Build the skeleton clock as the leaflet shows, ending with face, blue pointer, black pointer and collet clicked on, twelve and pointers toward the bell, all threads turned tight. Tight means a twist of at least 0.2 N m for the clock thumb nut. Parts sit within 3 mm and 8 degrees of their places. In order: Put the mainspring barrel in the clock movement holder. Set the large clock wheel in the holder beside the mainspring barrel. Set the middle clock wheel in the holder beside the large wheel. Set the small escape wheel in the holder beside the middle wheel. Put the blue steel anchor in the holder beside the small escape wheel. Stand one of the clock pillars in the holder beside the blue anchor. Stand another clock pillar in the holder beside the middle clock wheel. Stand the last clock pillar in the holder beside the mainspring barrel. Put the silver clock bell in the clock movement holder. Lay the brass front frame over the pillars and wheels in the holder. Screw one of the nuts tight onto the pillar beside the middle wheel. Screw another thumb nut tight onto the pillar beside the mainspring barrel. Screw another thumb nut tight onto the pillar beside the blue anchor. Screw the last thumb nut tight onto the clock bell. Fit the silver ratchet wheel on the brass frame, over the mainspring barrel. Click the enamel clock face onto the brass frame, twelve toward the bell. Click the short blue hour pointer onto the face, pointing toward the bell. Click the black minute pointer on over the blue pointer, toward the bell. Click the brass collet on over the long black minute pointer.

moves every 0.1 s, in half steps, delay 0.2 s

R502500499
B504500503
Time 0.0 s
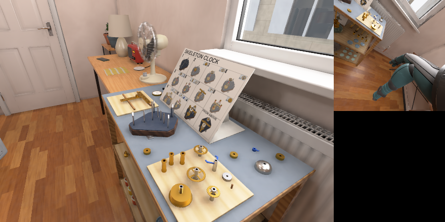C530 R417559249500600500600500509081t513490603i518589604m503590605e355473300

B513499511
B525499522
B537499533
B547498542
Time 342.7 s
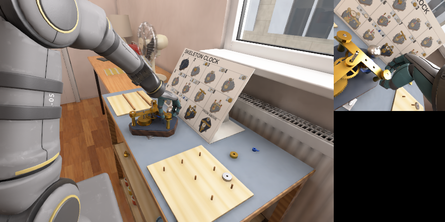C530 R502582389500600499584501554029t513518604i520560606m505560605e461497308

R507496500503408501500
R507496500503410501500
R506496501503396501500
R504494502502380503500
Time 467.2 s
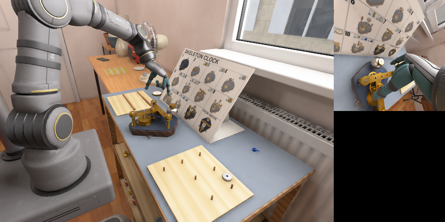C530 R493567412483598491592513464060t513490603i513589604m505537562e435496359

R561474420507464552500
R564468413514458550500e546502472
R567462407522454547500e546502464
R567456400531448539500e544500457
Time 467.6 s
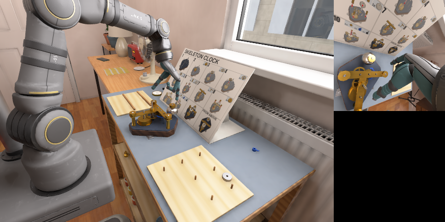C530 R501564400459590485590538477060t513490603i513589604m505537562e442496356

R567450395538444531500e540500454
R567446388545440519500e533500451
R566442382547440508500e529500449
R564440378550438497500e526500446
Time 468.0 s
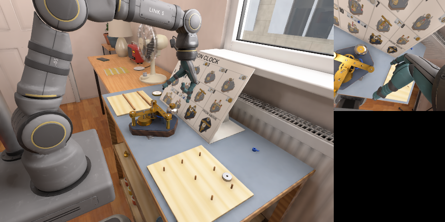C530 R511557384442580484580559509060t513490603i513589604m505537562e449496350

R560438376548440487500e520500445
R554438375545440474500e514502447
R548438376542444465500e508502448
R540440381536448459500e503502451
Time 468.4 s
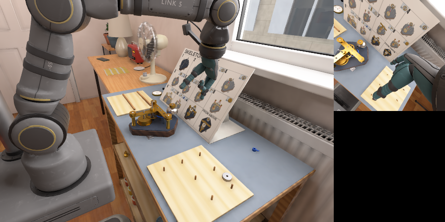C530 R522548365446583487568552551060t513490603i513589604m505537562e453496341

R534444387529454456500e500500455
R527448396524460455500
R522454406518466456500
R514460421514470461500
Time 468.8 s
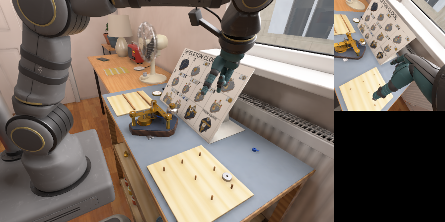C530 R529538346469595494557524579060t513490603i513589604m505537562e454496333

R509466435508476467500
R507474451505482474500
R506482468503490482500
R504492483
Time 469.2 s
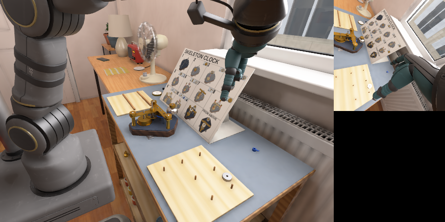C530 R533531332492600499545504589060t513490603i513589604m505537562e454496328

hold
hold
hold
hold
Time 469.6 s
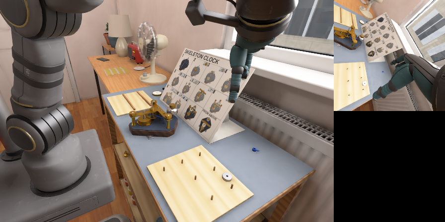C530 R534529328500600500541500591060t513490603i513589604m505537562e453496327

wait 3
R506508506t500505501i500494501
R512518509t500509499i500489497
R523544514t500513495i500484490
R528570515t500514488i500487487
R535596518t500512488i500490490
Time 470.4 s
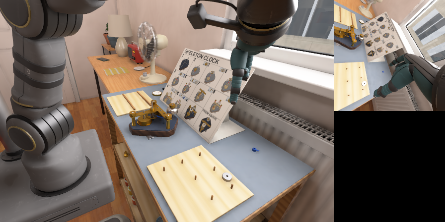C530 R535531328500600500541500591049t513496604i513580604m505537562e454496327

R535614518t500511491
R533624519t500505496i500497499
R530630519i500496500
R528632515t500501499i500499499e535522488
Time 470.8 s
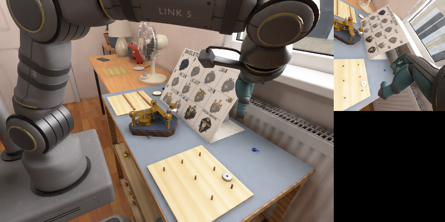C530 R540546331500600500541500591027t513512591i513567592m505537562e457498327

R525632513t500505499i500495499m500500499
R520630509t500502500i500499500m500501500
R515628509t500503500i501496500m500500499
R510618505t500507499i501492498m500500498
